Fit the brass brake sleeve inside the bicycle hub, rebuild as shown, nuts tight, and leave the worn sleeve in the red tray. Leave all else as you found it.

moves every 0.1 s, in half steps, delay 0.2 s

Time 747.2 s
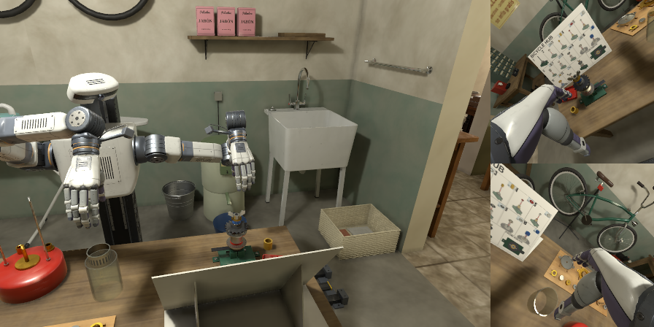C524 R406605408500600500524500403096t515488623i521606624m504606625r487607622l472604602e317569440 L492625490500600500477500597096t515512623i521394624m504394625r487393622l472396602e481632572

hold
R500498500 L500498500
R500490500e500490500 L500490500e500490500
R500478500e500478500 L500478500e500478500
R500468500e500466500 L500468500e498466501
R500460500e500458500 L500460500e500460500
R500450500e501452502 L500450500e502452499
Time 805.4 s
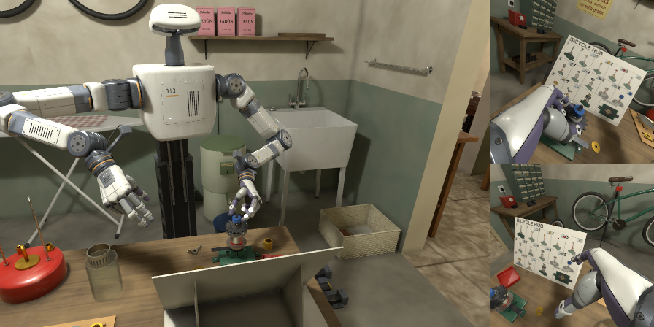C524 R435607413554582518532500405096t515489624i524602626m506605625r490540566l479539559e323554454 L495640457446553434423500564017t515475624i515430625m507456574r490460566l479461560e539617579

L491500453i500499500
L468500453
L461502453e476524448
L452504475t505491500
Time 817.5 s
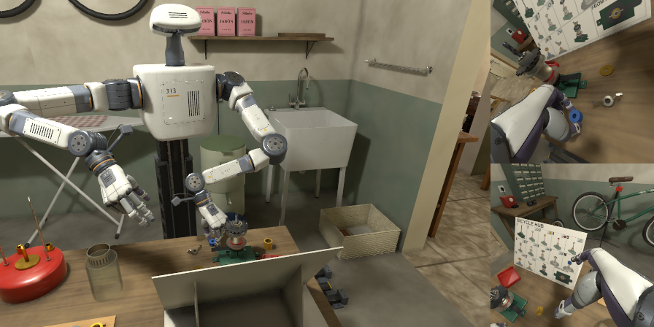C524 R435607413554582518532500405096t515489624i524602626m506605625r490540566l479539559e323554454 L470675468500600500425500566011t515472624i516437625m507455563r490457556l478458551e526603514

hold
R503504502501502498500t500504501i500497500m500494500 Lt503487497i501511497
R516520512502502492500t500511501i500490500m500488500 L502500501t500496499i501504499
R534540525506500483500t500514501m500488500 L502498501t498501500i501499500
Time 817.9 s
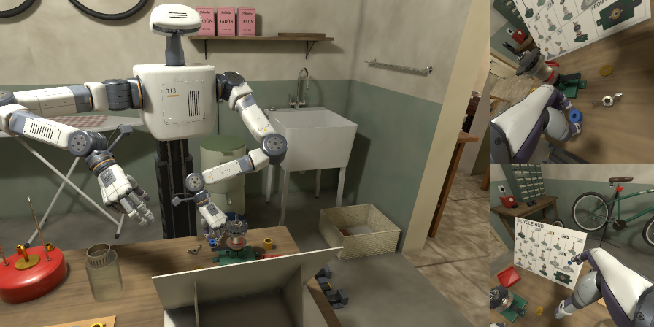C524 R435607413554582518532500405096t515490624i524601626m506603625r490540566l479539559e323554454 L470675468500600500425500566011t517471624i515437625m507455563r490457556l478458551e526603514

R550562537508500475500t500511500m500488500 L503496499t499503500i501497500
R561572546510500468500t500509500i500494499m500489500 L501492498t499505500i501495500
R554566542509500473500t500503500i500492500m500495500 L501490498t500509500i500490500m500501505r500502504l501502503
R540550534508500479500t500504500i500496500m500496500 L500490500t500507500m500501506l500501503
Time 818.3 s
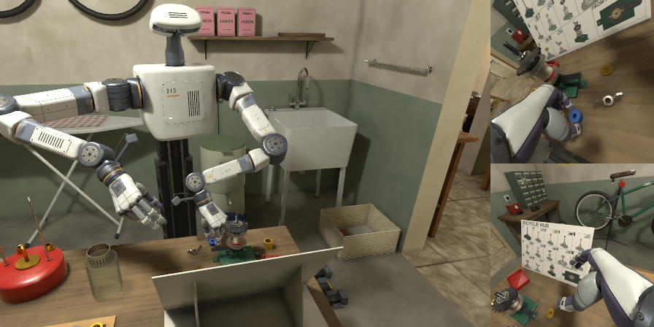C524 R444617420566572522532500405069t515505625i524591626m506587625r490540566l479539559e327560451 L471675468500600500425500566016t515475624i516434625m507455563r490457556l478458551e526603514

R530536523505500484500i500496500e513558501 L500490500i499494500m500500506r500502507l500501504
R529534525505500484500e508576514 L500490500m499500506r500500504l500501502
R532536524505500484500t500500499i500501500e507600527 L500486500m499500505r500500502l501502504
R532540524506500483500t500511499i500495500m500494499r500500498l500500499e508612540 L502476501500502500500r500500502
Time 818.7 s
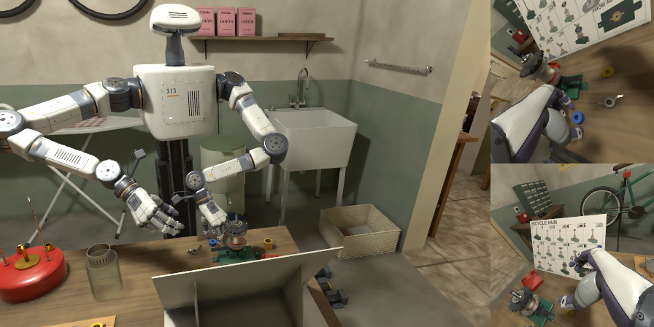C524 R452625426574562525532500405060t515509625i524584626m506584625r490540566l479539559e330573451 L471673468500600500425500566026t515482624i516425625m507456570r490459562l478460555e527602513

R534544525506500483500t500501500i500499500m500499500r500500499l500501500e512616549 L504464500500504500500m500500502r500500502l501501503
R535546528507502481500m500501500e518612555 L504456500500504500500r500500502
R541552532506502478500t500496500r500500501l500500501e528618566 L507444500500508500500r500500502l500500502
R552566541509502473500e544632583 L512422500500514500500
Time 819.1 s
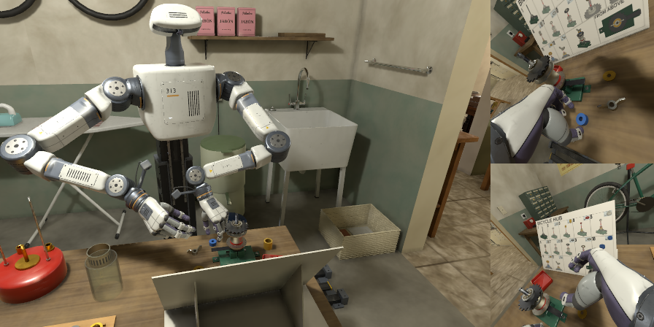C524 R459632431581552528532500405055t515512624i524582626m506582625r490540565l479539559e333594459 L471667468500600500426500568027t515482624i516425625m506456574r490459564l479461558e529599513

R565580551511500467500e560636597 L519400500500520500500r500501501e544436494
R570584554512500465500e573620596 L521392501501522498500e547430496
R569576551510502468500 L526390499500522500500e547426503
R562558540507502476500 L532392501500522500500e552428515
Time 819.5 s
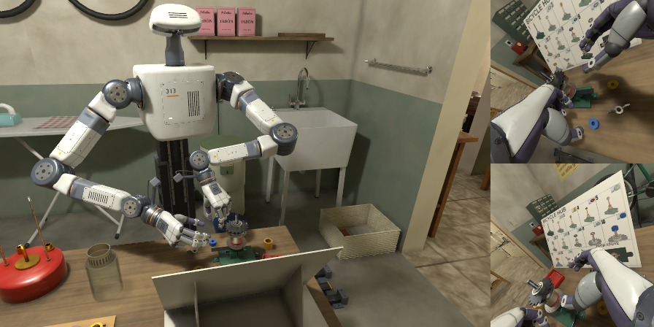C524 R470646440589533531532500405058t515510624i524583626m506583625r490540566l478539560e343618475 L474649468500600500435500576027t515482624i516425625m506456574r490460566l478461560e536589512

R556540531505502484500 L547400500500524500500e563422531
R552526522 L564416502500526500500
R550518521 L586438501502526501500
R548512517 L601460503500526500500
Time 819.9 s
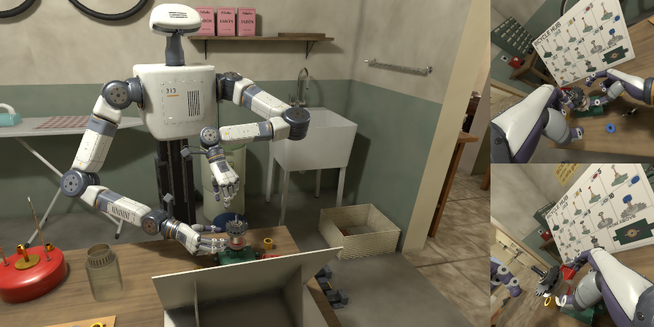C524 R482654446593520531531500405058t515510624i524583626m506583625r490540566l478539560e355628484 L483630468500600500447500585027t515482624i516425625m506456574r490460566l478461560e548574517

R543510517 L611480502500524500500
R539508512 L613494503500524500500e557462621
R530506509 L614498501500522500500e545466619
R516504505 L610502504500520500500e535470612
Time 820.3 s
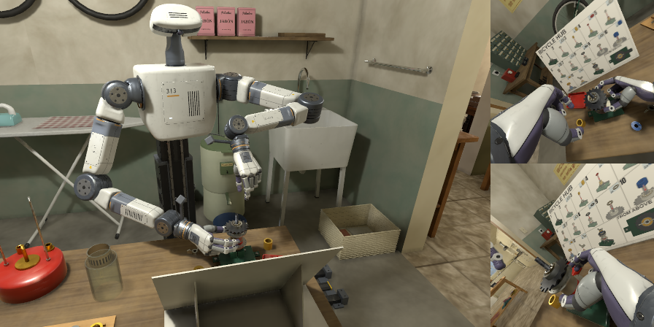C524 R490656450593521531531500405058t515510624i524583626m506583625r490540566l478539560e363632487 L503625468500600500462500593027t515482624i516425625m506456574r490460566l478461560e562566539

L601502503500518500500
L581500502500516500500
L554498500
L526500499500504500500
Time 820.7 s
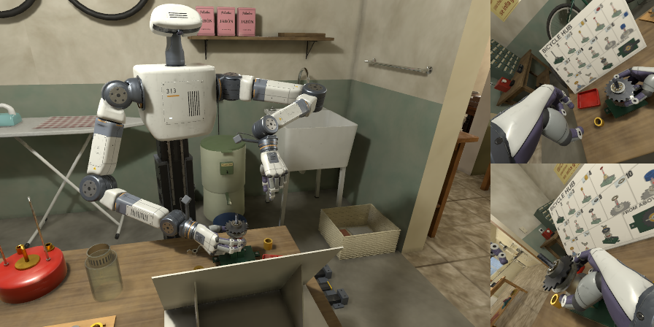C524 R493657450593521530531500405058t515510624i524583626m506583625r490540566l478539560e365633488 L522625469500600500474500597027t515482624i516425625m506456574r490460566l478461560e567561558

hold
hold
hold
hold
hold
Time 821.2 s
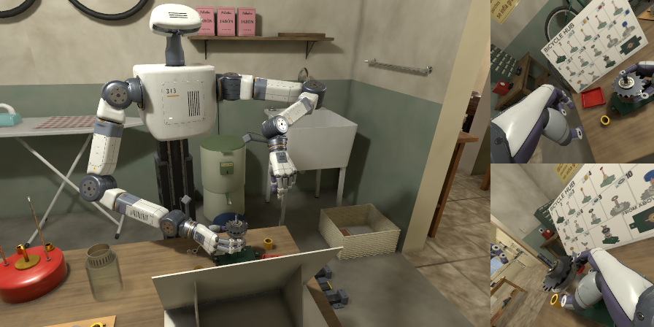C524 R492657450593521530531500405058t515510624i524583626m506583625r490540566l478539560e365633488 L526625469500600500476500597027t515482624i516425625m506456574r490460566l478461560e567560560

hold
Rt500506500i500496500m500495500
R498500499500498500500
Ri500496500m500495500
Rt500504500i500495500m500495500
Rt500504500i500495500m500495500
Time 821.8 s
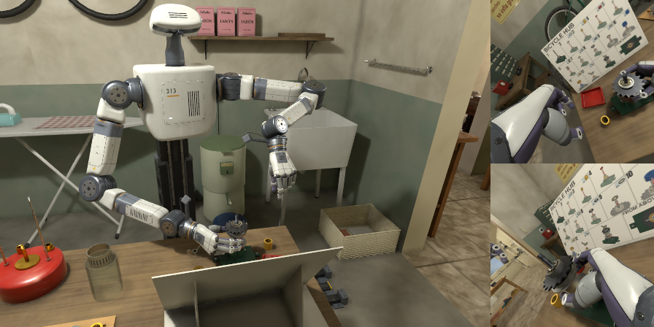C524 R492657450593521531532500405048t515515624i524579626m506579625r490540566l478539560e365632487 L525625469500600500476500597027t515482624i516425625m506456574r490460566l478461560e567560560

R500500500502500501500i500494500m500495500
R503496499506500501500t500499500i500494500m500495500
R504492500508500502500i500494500m500495500
R506490501508500502500t500498500i500494500m500495500
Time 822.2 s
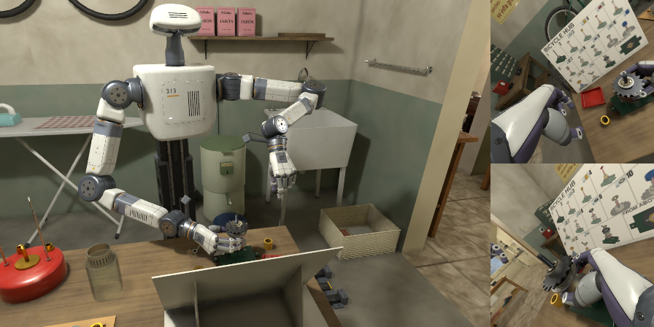C524 R492657450593521532532501405040t515517624i524572626m506573625r490540566l478539560e365632486 L525625469500600500476500597027t515482624i516425625m506456574r490460566l478461560e567560560

R507492504i500494500m500495500
R501494505i500493500m501500500
R494496506i500493499
R490496501i500492499
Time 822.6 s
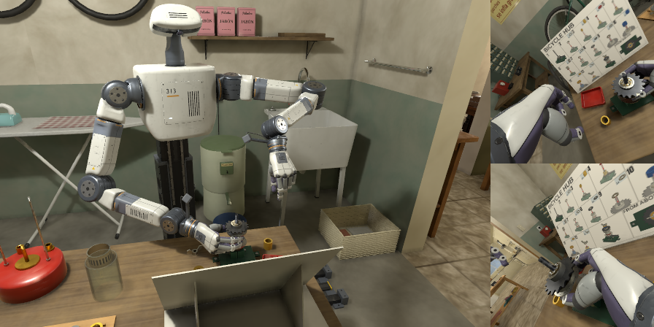C524 R493656450592521532532505405038t515515624i523567626m506568626r490540566l478539560e365632486 L525625469500600500476500597027t515482624i516425625m506456574r490460566l478461560e567560560

R493494496t500502500i500495499m500499500
R501494494t501515498i499490497m499493498r500500499l501500499
R508494495t502529494i498484495m499487496r500500497l501500497e509504505
R504494500t504539488i498480492m499484493e507506511
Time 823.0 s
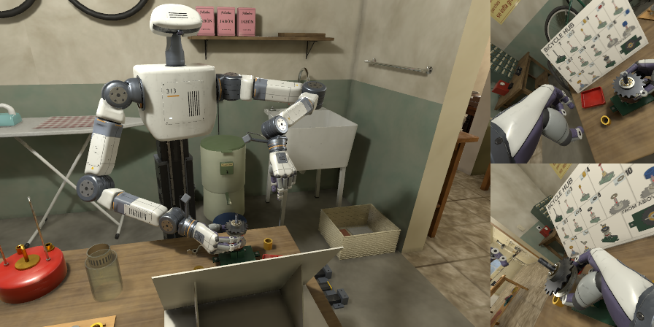C524 R492655450592521532532505405037t515515624i523565626m507568625r490540566l479539560e364632485 L526625469500600500476500597027t515482624i516425625m506456574r490460566l478461560e567560560

R500494504i498481493r500500497l501500497
Ri498480493m499484494r500500497l501500497
Ri497480493
Rr500500497l500500498
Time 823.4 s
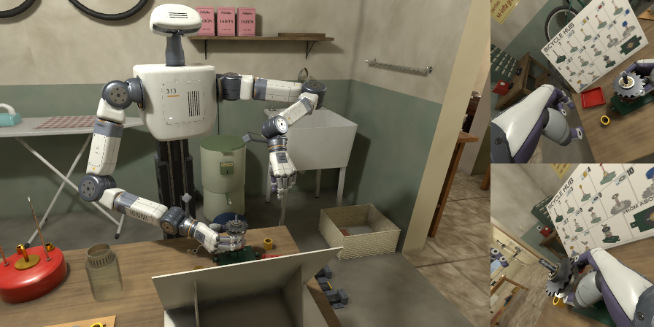C524 R493655450592521532532505405033t514518624i524564626m506567625r490540562l479539556e365632487 L526625469500600500476500597027t515482624i516425625m506456574r490460566l478461560e567560560

Rt506536489m499483493r500500497l500500498
R499496502
R499488502i498479492r500501498l500501498
R499476502
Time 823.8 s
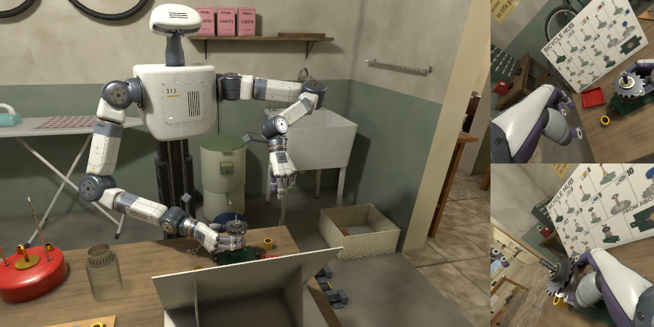C524 R493655450592521532532505405033t513518624i523565626m506567625r490540559l479539553e365632487 L526625469500600500476500597027t515482624i516425625m506456574r490460566l478461560e567560560

R499460502
R500444500t505536489m500483493r500501499l500501499e503508525
R500424500e507510530
R499400502e508508529
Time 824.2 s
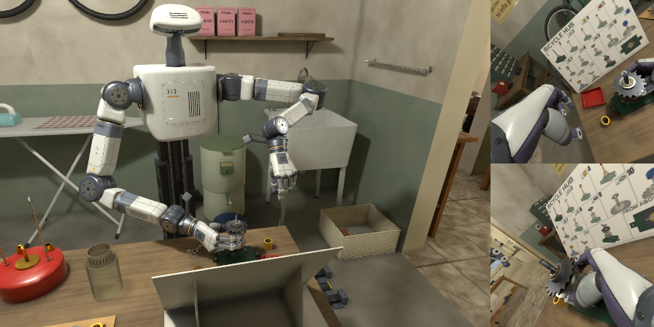C524 R493654450592523533532508406033t510518624i523565626m505568625r490541558l479540552e365633489 L526626468499600501476499597027t515482624i516425625m506456574r490460566l478461560e567561560

R500376500r499501499l500501499e509506520 L484500504496496502500t500501500i500499500
R492492509498500499500 L491492511498500499500
hold
R492490509r500501499 L502490513
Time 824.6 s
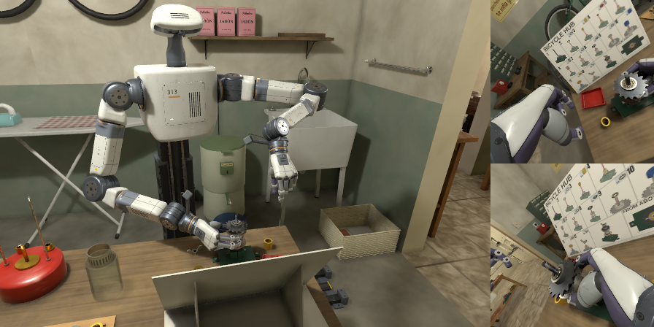C524 R493654450592522533531511406033t506520623i521566626m506569626r490542556l478542551e365634492 L525626467498600500475499597028t515482624i516424625m506456574r490460566l478461560e567561560

hold
hold
hold
R496488507
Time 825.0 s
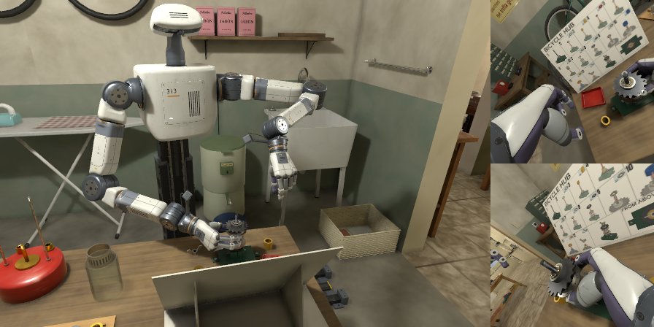C524 R492654451591523534532512406033t509520624i523567626m507570626r490543556l478542551e365634492 L526625468500600500476500597028t515483624i516424625m506456574r490460566l478461560e567560560

R497490505
R497492505
R498494503
hold
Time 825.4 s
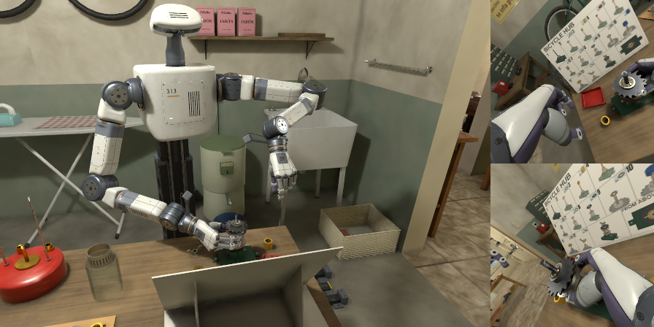C524 R492654451591523534532511406033t509520624i523567626m507569626r490543556l478542551e366634491 L526625468500600500476500597028t515483624i516424625m506456574r490460566l478461560e567560560

R498496503
R498498503
R499500502
R499502502
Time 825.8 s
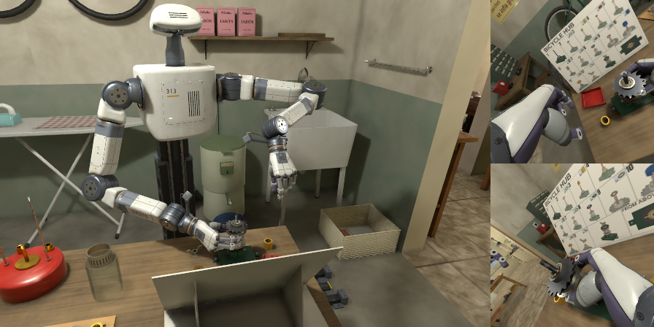C524 R493655451591523534532511406033t510520624i524566626m507569626r490543556l478542551e366634491 L526625469500600500476500597028t515483624i516424625m506456574r490460566l478461560e567560560

R497502501
R497504501
R497506501t503518496i498489497m499490497
Rt499500500i499500500m500499500
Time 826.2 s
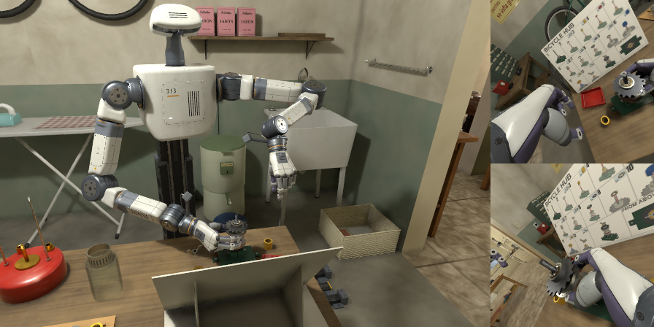C524 R493655450591523534532510406033t511520624i524566626m507569626r490543556l478542551e366634490 L526625469500600500476500597028t515483624i516424625m506456574r490460566l478461560e567560560

Rt499498500i500502500m500502500
Rt499497500i500504500m500504500
Rt501492499i500513499m500510499r500499502l500499501
Rt503493500i500515499m499511499r500498506l501498505
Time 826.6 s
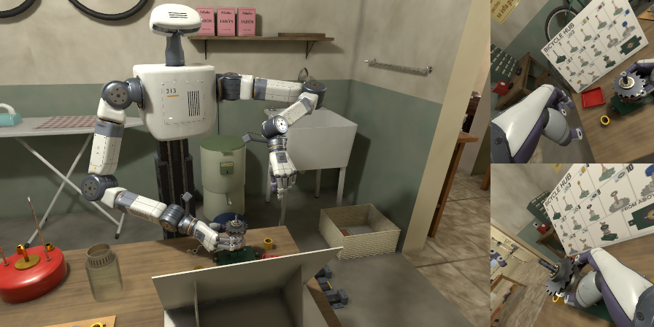C524 R492656451591524534532510406038t511517624i523569626m507571626r490543556l478542551e366634490 L525625469500600500476500597028t515483624i516424625m506456574r490460566l478461560e567560560

Rt503498500i500511499m499506499r500499505l500499504
Rt503502501i500502500m499501500r500499503l501498504
R501502498497500498500i500498500r500500502l500499504
R500504500491500495500i500497500r500500502l501499504
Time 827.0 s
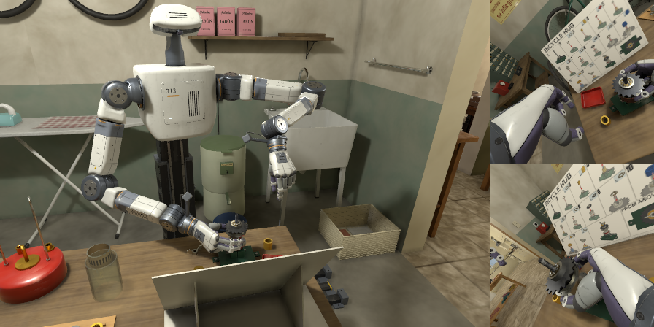C524 R492656451591524533532510406054t514512624i523582625m506580625r490541561l478540555e366634490 L525625469500600500476500597028t515483624i516424625m506456574r490460566l478461560e567560560

R498508499488500493500r500500502
R497508501486500492500r500500502
R498506499490500494500t500501500r500500502l500500501
R498504499r500500502
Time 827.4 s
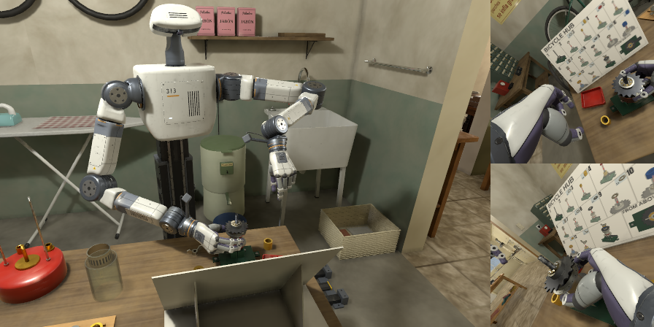C524 R492657450592522532532502405051t515514625i523579625m506580625r490541563l479539559e365633488 L525625469500600500476500597028t515483624i516424625m506456574r490460566l478461560e567560560

R500502500498500499500r500500502
hold
hold
Rt500505500i500495500m500495500
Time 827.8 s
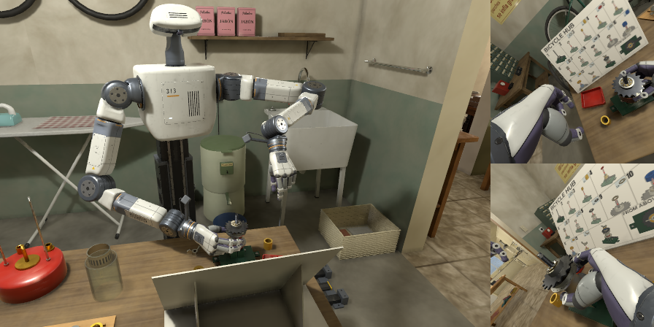C524 R492657450592522531532499405050t515514625i523579625m506580625r490541566l478539559e365632487 L525625469500600500476500597028t515483624i516424625m506456574r490460566l478461560e567560560

hold
Rt500505500m500495500
Rt500499500i500496500m500495500
Ri500496500m500495500
Ri500496500m500495500
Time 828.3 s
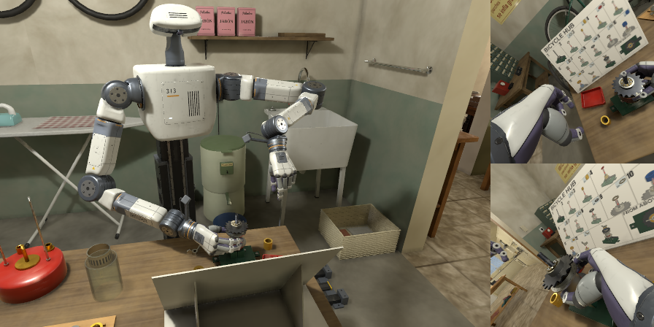C524 R492657451592522531532499405042t515518625i523575625m506574625r490541566l478539559e365632487 L525625469500600500476500597028t515483624i516424625m506456574r490460566l478461560e567560560

Ri500496500m500495500
Ri500496500m500495500
Ri500496500m500501500
Ri500496500
Rt501515498i500495499m500493498r500500499l500500499
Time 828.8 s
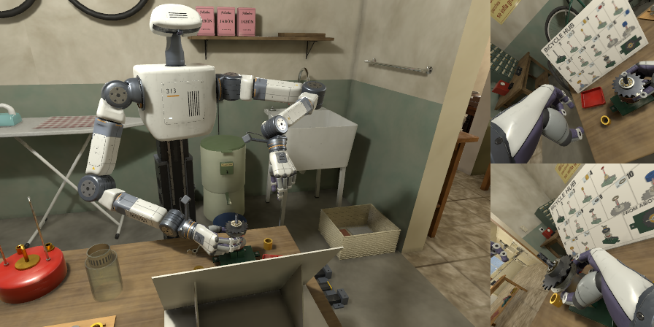C524 R492657450592522531532499405038t515516625i524568625m506570626r490541566l478539559e365632487 L525625469500600500476500597028t515483624i516424625m506456574r490460566l478461560e567560560

Rt502528493i499489496m500486495r500500497l501500497
Rt503537488i498483494m499481492
Rm499482493r500500497
Rt503535489i498482495m499481493r500500497l501501497
hold
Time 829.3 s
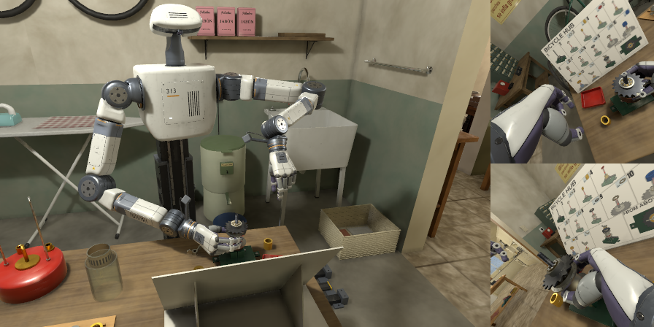C524 R492657451592522531532499405033t515520624i524568625m506568625r490541563l479539557e365632487 L526625469500600500476500597028t515483624i516424625m506456574r490460566l478461560e567560560

R498498499m499480492r500500497
R500494500503500502500i497482494r500500497l500500498
R502490501508500502500
R503490502508500502500
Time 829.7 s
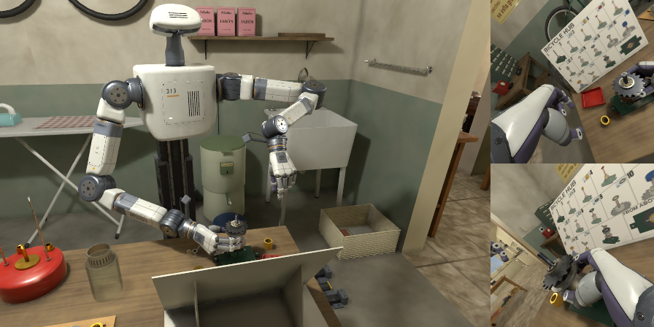C524 R492657450592522531532499405032t515520624i524567625m506568626r490540560l479540554e365633487 L526625469500600500476500597028t515483624i516424625m506456574r490460566l478461560e567560560

R505490503t506535489r500501498l500501498
R500490504
R495492504
R493494500r499501499l500501499
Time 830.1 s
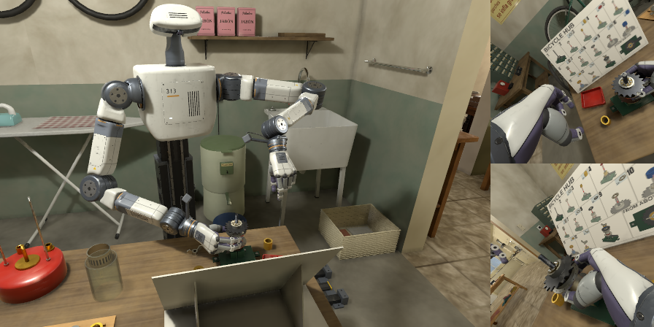C524 R493656451592522532532504405032t512520624i523567625m505568626r490541557l479540552e365633489 L525625469500600500476500597028t515483624i516424625m506456574r490460566l478461560e567560560

R494496494
R498496492
R504496493
R503494499
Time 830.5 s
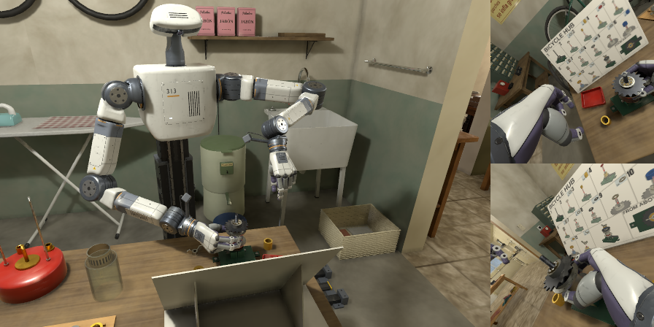C524 R492656450592522532532504405032t513520624i523567625m505568626r490542556l478542551e365633488 L526625469500600500476500597028t515483624i516424625m506456574r490460566l478461560e567560560

R501494503
R498494503t508535488r500501499
hold
hold
